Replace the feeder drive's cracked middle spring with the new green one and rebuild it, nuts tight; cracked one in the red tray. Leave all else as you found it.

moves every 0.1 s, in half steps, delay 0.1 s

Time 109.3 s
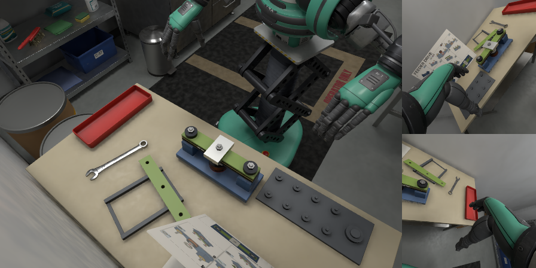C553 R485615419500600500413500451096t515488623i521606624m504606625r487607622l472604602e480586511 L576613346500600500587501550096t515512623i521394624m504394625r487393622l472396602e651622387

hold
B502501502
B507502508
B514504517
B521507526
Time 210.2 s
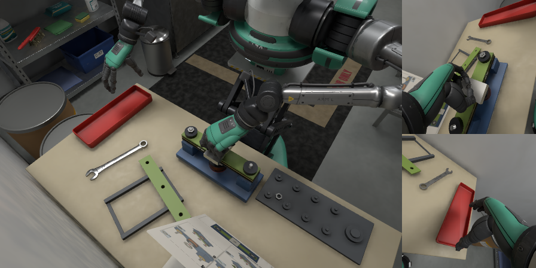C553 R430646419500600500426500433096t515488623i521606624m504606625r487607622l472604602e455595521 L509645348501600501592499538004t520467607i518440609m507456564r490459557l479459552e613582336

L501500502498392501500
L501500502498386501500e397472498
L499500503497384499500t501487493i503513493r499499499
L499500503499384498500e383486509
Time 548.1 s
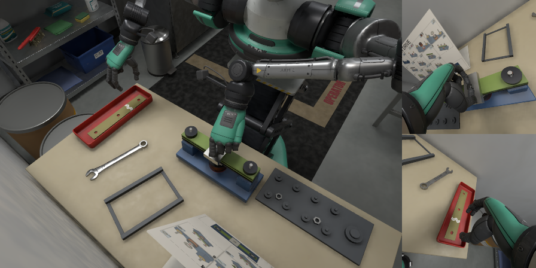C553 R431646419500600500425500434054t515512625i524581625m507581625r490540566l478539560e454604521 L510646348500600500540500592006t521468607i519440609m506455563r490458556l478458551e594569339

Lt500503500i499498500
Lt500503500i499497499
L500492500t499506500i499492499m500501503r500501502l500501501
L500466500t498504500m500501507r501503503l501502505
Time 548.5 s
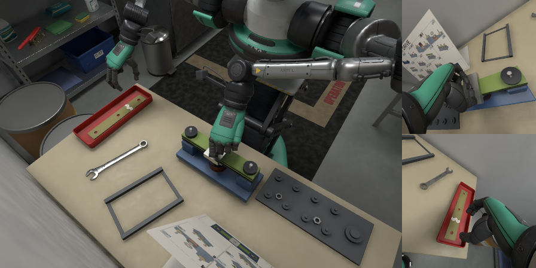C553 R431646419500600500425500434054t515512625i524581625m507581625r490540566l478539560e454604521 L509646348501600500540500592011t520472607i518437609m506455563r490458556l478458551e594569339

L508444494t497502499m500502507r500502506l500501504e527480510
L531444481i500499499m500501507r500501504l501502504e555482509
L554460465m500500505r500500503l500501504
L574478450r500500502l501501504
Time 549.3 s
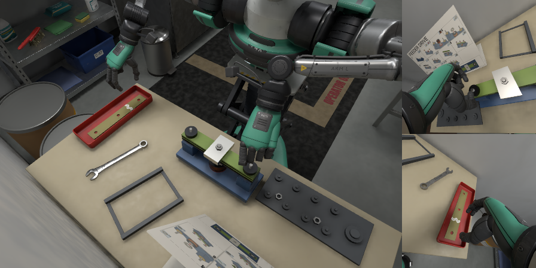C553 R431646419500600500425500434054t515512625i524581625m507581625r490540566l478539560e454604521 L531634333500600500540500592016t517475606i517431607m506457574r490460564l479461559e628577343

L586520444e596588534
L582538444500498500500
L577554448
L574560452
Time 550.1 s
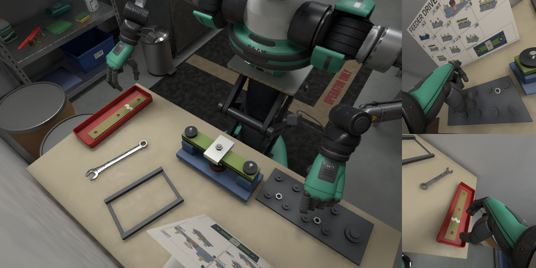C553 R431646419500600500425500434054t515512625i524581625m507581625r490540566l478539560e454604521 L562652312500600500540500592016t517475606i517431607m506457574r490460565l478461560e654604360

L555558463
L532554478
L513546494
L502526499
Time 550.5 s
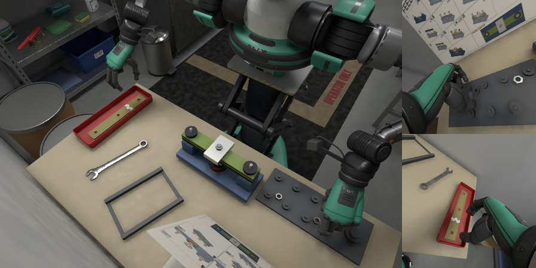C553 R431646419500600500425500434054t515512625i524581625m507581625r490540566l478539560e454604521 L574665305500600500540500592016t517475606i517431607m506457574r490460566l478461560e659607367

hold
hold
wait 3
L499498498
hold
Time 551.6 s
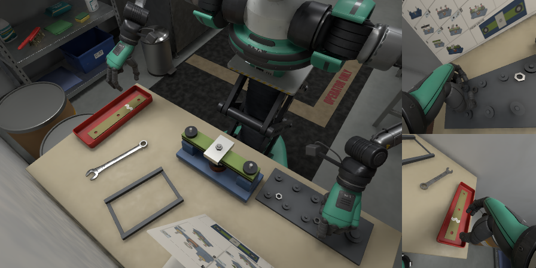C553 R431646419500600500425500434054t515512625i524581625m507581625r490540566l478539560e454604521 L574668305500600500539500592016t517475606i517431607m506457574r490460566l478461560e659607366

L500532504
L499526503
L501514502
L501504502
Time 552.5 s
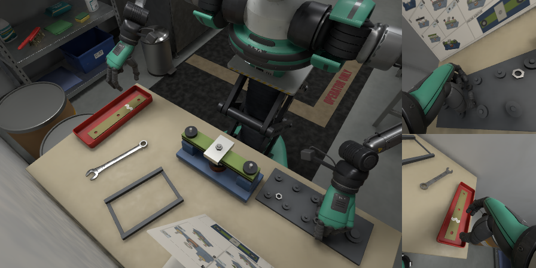C553 R431646419500600500425500434054t515512625i524581625m507581625r490540566l478539560e454604521 L574673305500600500536500593012t517472606i517433608m506457574r490460566l478461560e658605365

Li500505500
Lt500499500
Lt500499500i500505500
Lt500497500i500505500
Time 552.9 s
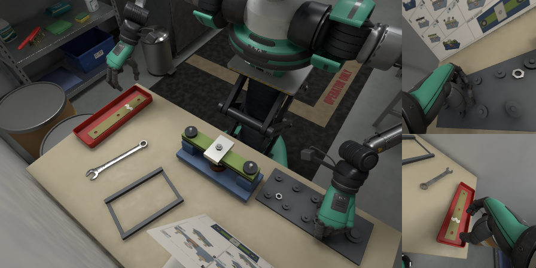C553 R431646419500600500425500434054t515512625i524581625m507581625r490540566l478539560e454604521 L574673305500600500536500593007t517469606i518438608m506457574r490460566l478461560e658605365

L500500500t500501500i500501500
Lt501497498i501503498m500500499r500499499l501500499
Lt501493496i501506496m500500497r500500497l501500497
Lt501491496i501508496
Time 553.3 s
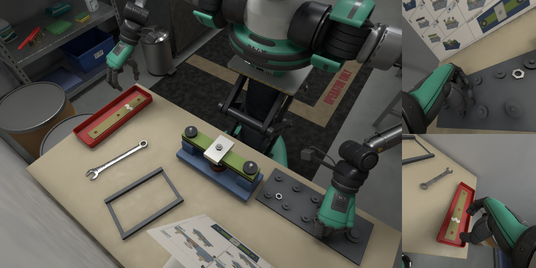C553 R431646419500600500425500434054t515512625i524581625m507581625r490540566l478539560e454604521 L574673305500600500536500593005t518469606i518440608m507457574r490460565l479461559e658605365

Li501508496m500500497r500500497
L498490501t501491496i502510495m500500497r500500497l501499497
L495472503500498500500m500500497
L482454513500492500500t500491496m500500497r500500497
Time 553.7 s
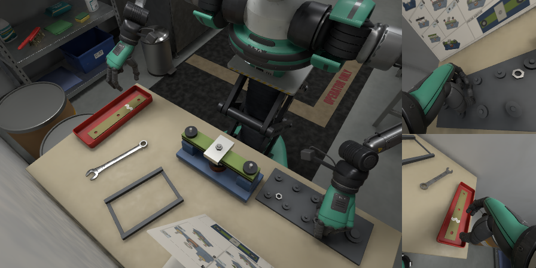C553 R431646419500600500425500434054t515512625i524581625m507581625r490540566l478539560e454604521 L574673306500600500536500593004t518468606i518440608m507456570r490460562l479461556e658605365

L464444526500484500500m500500497r500499497l500500498
L446436536500476500500
L439430544500472500500m500500497r500499498l500500498
L435426546502472499500
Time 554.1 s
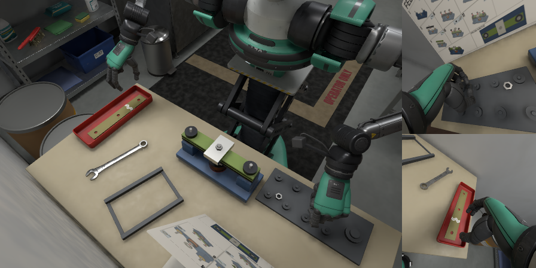C553 R431646419500600500425500434054t515512625i524581625m507581625r490540566l478539560e454604521 L565660311500600500524500597004t518468606i518440608m507456567r490459558l479460553e652602357

L435424546502472499500
L434424547499472498500m500499498r499499499l500499499
L435424549499472498500e407436440
L431432550502472499500e400428448
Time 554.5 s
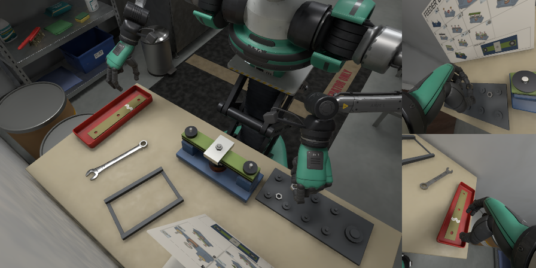C553 R431646419500600500425500434054t515512625i524581625m507581625r490540566l478539560e454604521 L552644321500600499504501600005t518468606i518440608m507456564r490459557l479460552e636591344

L425444553502470499500m500499499r500499499l500499499
L419466558502470499500
L412482562500470500500e364450474
L411496564500472500500e358442494
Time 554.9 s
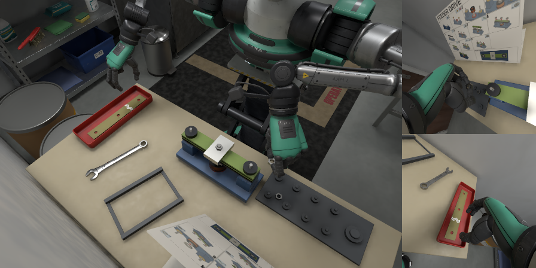C553 R431646419500600500425500434054t515512625i524581625m507581625r490540566l478539560e454604521 L538635331500600500485500599005t518468606i518440608m507455563r490458556l478459551e617581337

L411500564500472500500e356426519
L412500566500472500500e363424538
L412498566501472502500e368436554
L411498564501472502500e377450563
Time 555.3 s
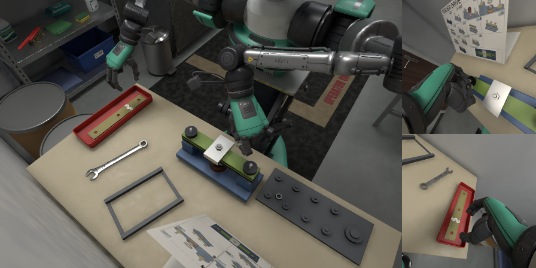C553 R431646419500600500425500434054t515512625i524581625m507581625r490540566l478539560e454604521 L518635347501600500462500593005t518468606i518440608m507455563r490458556l478458551e581564343

L411498564500472500500e382472565
L415500563500472500500e391494560
L420508560501474502500e403516552
L439518544501482502500
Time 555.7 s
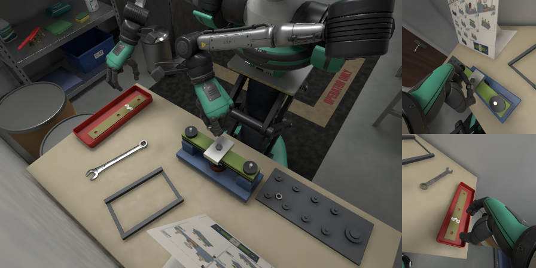C553 R431646419500600500425500434054t515512625i524581625m507581625r490540566l478539560e454604521 L501634358501600500446500584005t518468606i518440608m507455563r490458556l478458551e563561353

L469534523501492502500
L492534506
hold
L502504499500500500500
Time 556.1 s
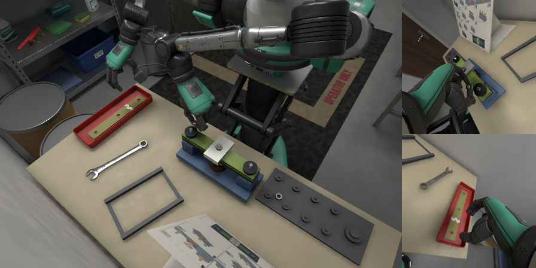C553 R431646419500600500425500434054t515512625i524581625m507581625r490540566l478539560e454604521 L493641364500600500439500579005t518468606i518440608m507455563r490458556l478458551e552566358

hold
hold
hold
hold
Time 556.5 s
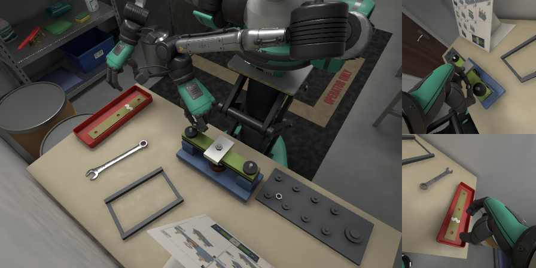C553 R431646419500600500425500434054t515512625i524581625m507581625r490540566l478539560e454604521 L493641364500600500438500579005t518468606i518440608m507455563r490458556l478458551e552566358

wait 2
L497500499
L493502499
L491504500
L491504500
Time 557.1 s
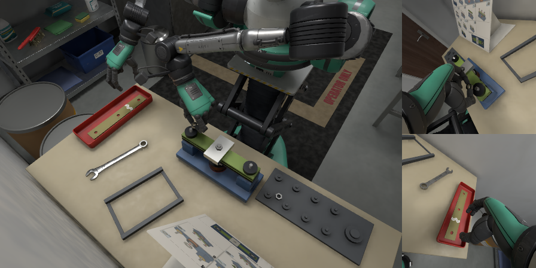C553 R431646419500600500425500434054t515512625i524581625m507581625r490540566l478539560e454604521 L492641364500600500438500579005t518468606i518440608m507455563r490458556l478458551e551567358

L494504501
L494504501e494514496
L494504501e497516493
L493504499e495518494
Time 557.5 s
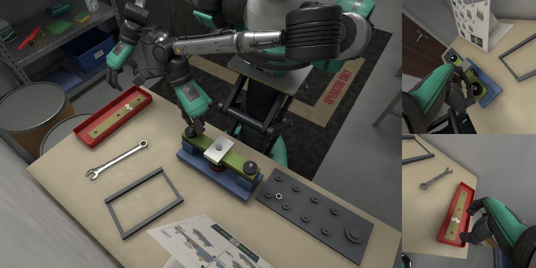C553 R431646419500600500425500434054t515512625i524581625m507581625r490540566l478539560e454604521 L490642364500600500439500579005t518468606i518440608m507455563r490458556l478458551e550569358

L496504500
L498506501
L500504500
hold
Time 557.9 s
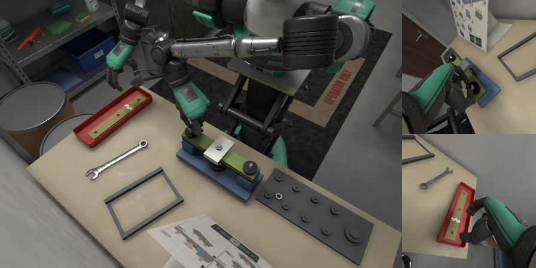C553 R431646419500600500425500434054t515512625i524581625m507581625r490540566l478539560e454605521 L490643364500600500438500579005t518468606i518440608m507455563r490458556l478458551e549571357

L502502499
hold
L500502500
L501502502
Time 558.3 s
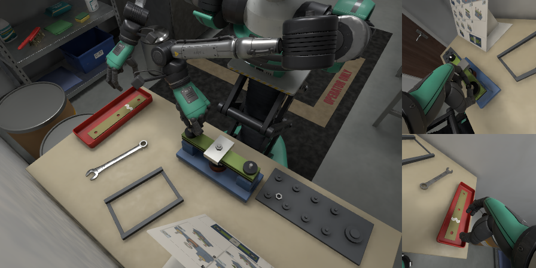C553 R431646419500600500425500434054t515512625i524581625m507581625r490540566l478539560e454605521 L490644364500600500438500579005t518468606i518440608m507455563r490458556l478458551e549571357

L501502502
L500502500
L500504500
Le503510492
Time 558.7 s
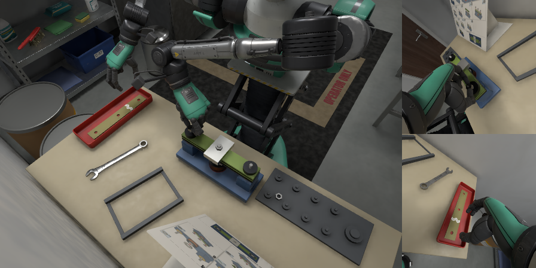C553 R431646419500600500425500434054t515512625i524581625m507581625r490540566l478539560e454605521 L490644364500600500438500579005t518468606i518440608m507455563r490458556l478458551e549571357

L501502502
L500502500
hold
L499502503
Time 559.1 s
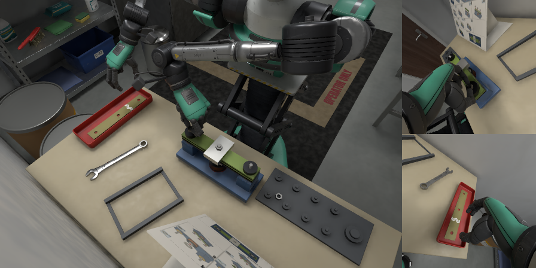C553 R431646419500600500425500434054t515512625i524581625m507581625r490540566l478539560e454604521 L490645364500600500438500579005t518467606i518440608m507455563r490458556l478458551e549573356

hold
L500500500
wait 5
L500500500500542500500
L499500498500586500500t501489495i503514492r500499500
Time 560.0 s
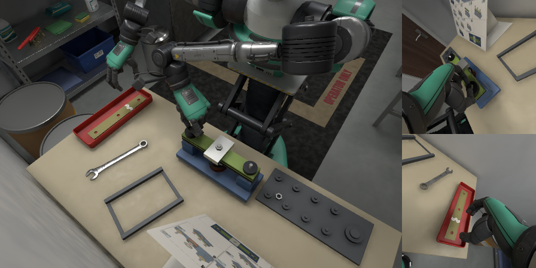C553 R431646419500600500425500434054t515512625i524581625m507581625r490540566l478539560e454604521 L490645364500600500440500580005t518467606i518440608m507455563r490458556l478458551e549573356

L498500496501606502500t501488494i503515491e562470466
L498500496501606502500t502487494
L496500497500606500500i499515491
L498500496500606500500e584494458
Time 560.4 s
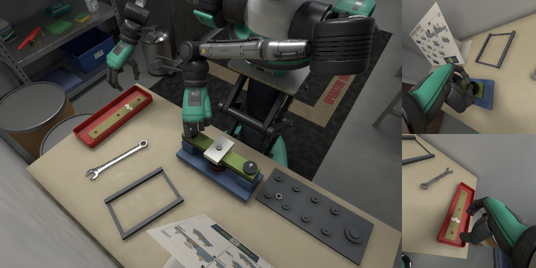C553 R431646419500600500425500434054t515512625i524581625m507581625r490540566l478539560e454604521 L490645363500600500520500598005t517467606i520440608m507455563r490457556l478458551e564568348

L498500496500606500500
L498500496500606500500e590512462
L498500496500606500500
L499500498500606500500
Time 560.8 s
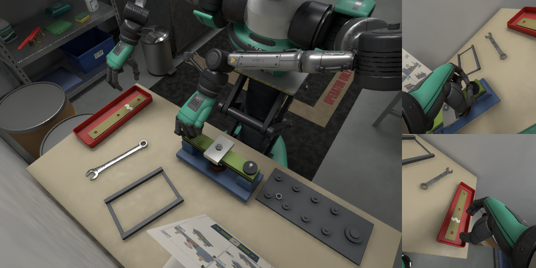C553 R431646419500600500425500434054t515512625i524581625m507581625r490540566l478539560e454604521 L489645363500600500583500556005t518468607i518440609m507455563r490457556l478458551e582570340

L499500498500596500500e559528479
L499500498503586501500
L499500498503582501500
L497500499503580501500
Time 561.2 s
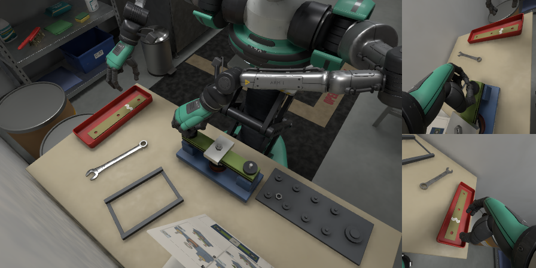C553 R431646419500600500425500434054t515512625i524581625m507581625r490540566l478539560e454604521 L489645363500600500600500494005t518468607i518440609m507455563r490457556l478458551e591577336

L497500499500578500500
L499502498502584499500
L500502500502592499500
L500502500502598499500
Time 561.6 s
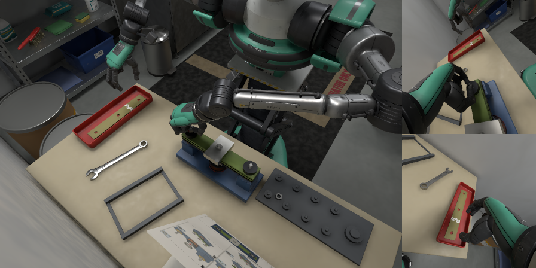C553 R431646419500600500425500434054t515512625i524581625m507581625r490540566l478539560e454604521 L488645363500600499578499438005t519468607i518440608m507455563r490457556l478458551e588590333

L500502500502602499500e425544509
L500502500504606498500
L500502500503608496500e404518530
L500502500501608497500
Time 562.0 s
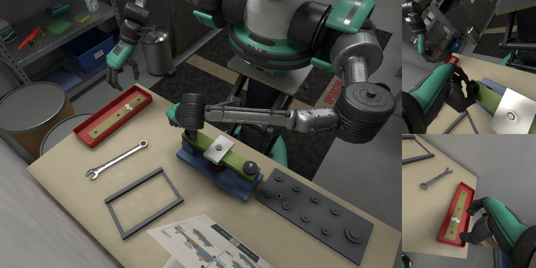C553 R431646419500600500425500434054t515512625i524581625m507581625r490540566l478539560e454604521 L488645363499600499515499401005t519468607i518440609m507455563r490457556l478458551e571597336

L500502500501608497500
L500502500501584497500e427500541
L500502500501542497500
L499502498501512497500
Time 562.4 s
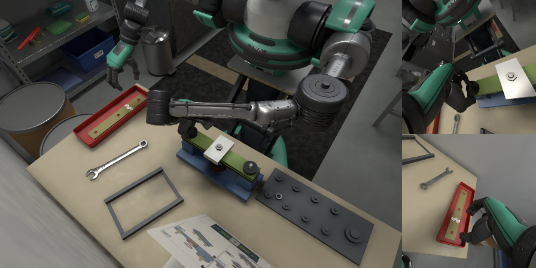C553 R431646419500600500425500434054t515512625i524581625m507581625r490540566l478539560e454604521 L488645364499600499460499408005t519468607i518440609m507455563r490457556l478458551e557597343

hold
hold
L499502498501498497500t500493497i501508496
L500504500501496497500t500499500i500501500
L500504500501494497500t500501500i500499500
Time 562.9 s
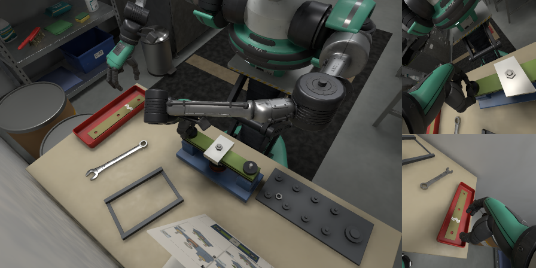C553 R431646419500600500425500434054t515512625i524581625m507581625r490540566l478539560e454604521 L488645364499600500459499409005t519468607i518440609m507455563r490457556l478458551e557597344

L500502500501486497500t500502500i500498500
L500502500499450498500t500503501i500498500
L501500497500410500500t500504501i500498500e578498459
L503498496500388500500t499507501i499492499m500501504r500502503l500501503
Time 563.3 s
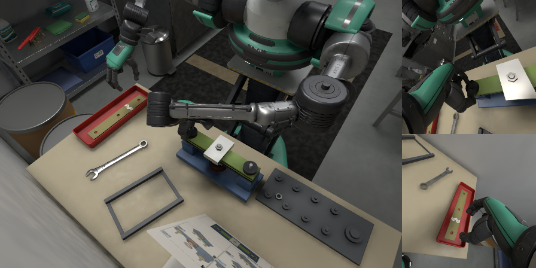C553 R431647419501600500425500434054t515512625i524581625m507581625r490540566l478539560e454604521 L488646364500600499483499401009t518470607i518437609m507455563r490457556l478458551e565597339

L503496496502382499500t499504500i499492499m500502507r500503504e608482462
L502496499503382501500t499502499i499494499m500502507r500502507l501502506
L500496500501384502500i499499500m500501507e588456485
L501496502501394502500i500502500r500501503l500500503
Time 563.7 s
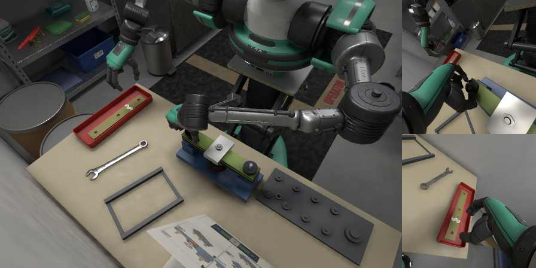C553 R431646419500600500425500434054t515512625i524581625m507581625r490540566l478539560e454604521 L488646363500600499562499421017t518475607i517429608m507457570r490460561l478460555e585592333

L503498501501406502500m500500503r500500502l500500502e545426507
L503498501501414502500m500499502r500500502l500500502
L502498499500418500500r500500502
L503500501502422499500r500500502
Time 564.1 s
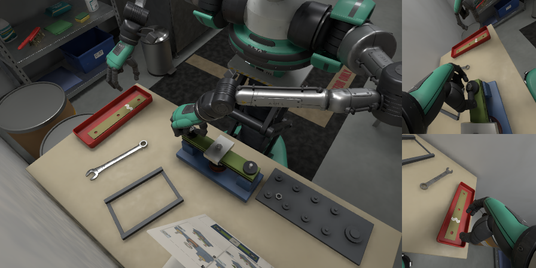C553 R431646419500600500425500434054t515512625i524581625m507581625r490540566l478539560e454604521 L489645362500600499597500477016t517475607i517432608m507457574r490460565l478461558e591577336

L503500501500420500500e486480509
L503500501500410500500e474518497
L500498500500400500500
L499498498498392501500
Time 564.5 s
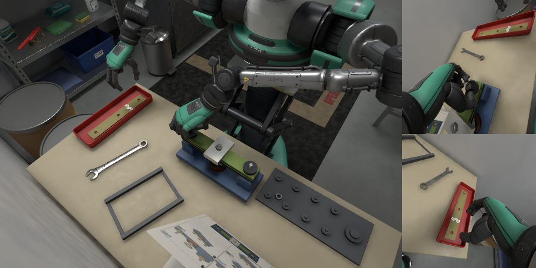C553 R431646419500600500425500434054t515512625i524581625m507581625r490540566l478539560e454605521 L489646363501600501593499536016t517475607i517432608m507456574r490460566l478461559e586575337

L501498502498386501500e406482531
L502500504497382499500l500500501
L502500504499382498500e397496544
L502502504499382498500e400500552
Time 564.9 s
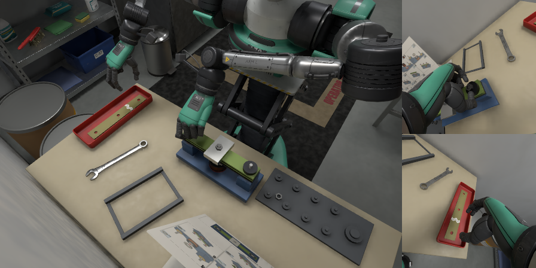C553 R431646419500600500425500434054t515512625i524581625m507581625r490540566l478539560e454604521 L489645363499600500538500593016t517475607i517432608m507456574r490460566l478461559e567573344

L502500504499382498500e414502552
L503498505501382497500
L503498505501390497500e438506547
L501500506501430497500
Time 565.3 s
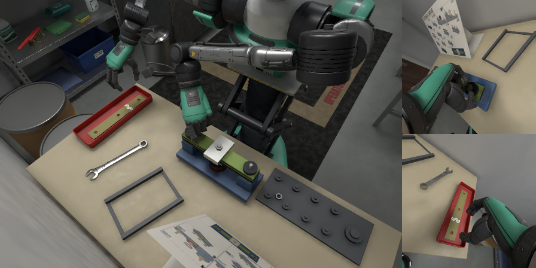C553 R431646419500600500425500434054t515512625i524581625m507581625r490540566l478539560e454605521 L490645363499600500466500594016t517475607i517432608m507456574r490460566l478461560e554574351

hold
L503502501502496499500
hold
L500500500500500500500t500497500i500503500
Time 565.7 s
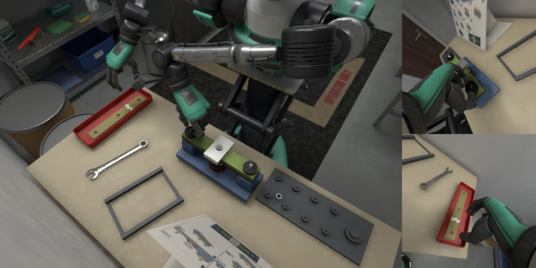C553 R431646419500600500425500434054t515512625i524581625m507581625r490540566l478539560e454604521 L490645364500600500438500579016t517475607i517432608m507456574r490460566l478461560e549574355

Lt500495500i500505500
L500498500500502500500i501505500
L502498499500504500500i501505500
Lt500498500i501505500
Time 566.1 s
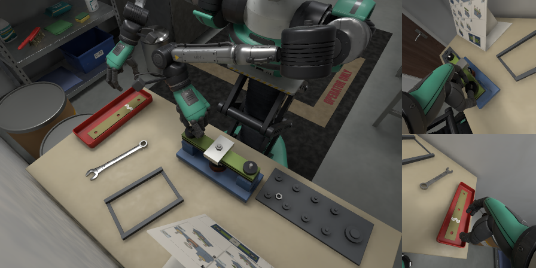C553 R431646419500600500425500434054t515512625i524581625m507581625r490540566l478539560e454604521 L490645364500600500439500579009t517470607i518436608m507456574r490460566l478461560e549574355

L502500499500502500500i500505500
L500500500500504500500t500502500i500505500
Lt500499498i500503498l501500499
L500500500500510500500t501493496i502507495m500500497r500500497l501500498
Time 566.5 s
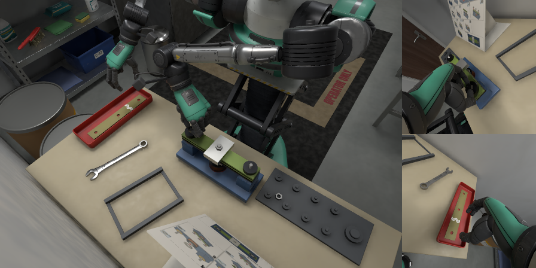C553 R431646419500600500425500434054t515512625i524581625m507581625r490540566l478539560e454604521 L490645364500600500441500581007t517470607i518440609m507456574r490460566l478461560e550574355

L499500498500548500500t501487494i502511492l501500497e524478491
L499498498500590500500i502512493m500500497r500500497
L498498496500612500500t502487494i503514493m500500497r500500497l500500497
L498498496502616499500t501487494m500500497r500500497e578478459
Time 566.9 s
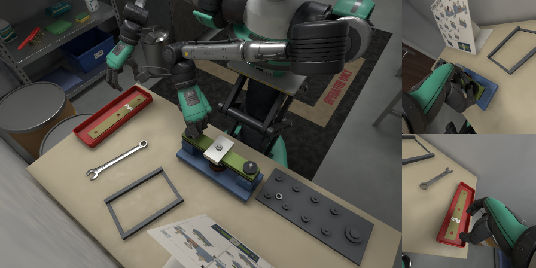C553 R431647419501600500425500434054t515512625i524581625m507581625r490540566l478539560e454605521 L490646363500600500470500596005t518468606i518440608m507456571r490460563l479461557e554571353

L498500496500614500500m500500497r500500497l500500498
L496500497500614500500m500500497r500500497l501499498e594498456
L497500499502616499500
L497500499502614499500t502487493m500500497r500499497l500499498e597520461
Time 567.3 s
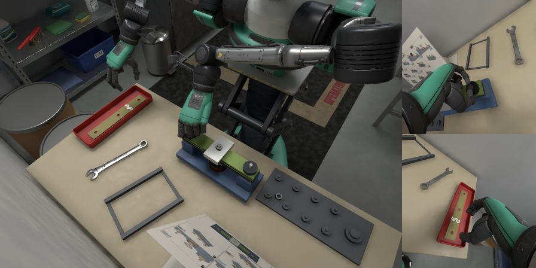C553 R431646419500600500425500434054t515512625i524581625m507581625r490540566l478539560e454604521 L489645363500600500560500580005t517468607i521441608m507456567r490460560l479460554e577569341

L497500499500606500500
L498500501500596500500m500500497l500500498e559514483
L498500501502588499500
L498500501503580501500m500499498r499499499l500499499
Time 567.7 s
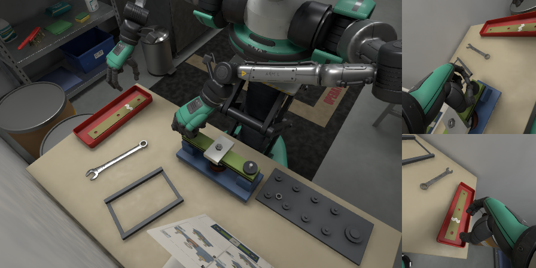C553 R431646419500600500425500434054t515512625i524581625m507581625r490540566l478539560e454605521 L489645363501600499598500519004t518468607i521441609m507456564r490459557l479459552e590573337

L498500501501578502500
L498500501500580500500e501570479
L499500503500584500500t502487492r500498499
L499500503500588500500
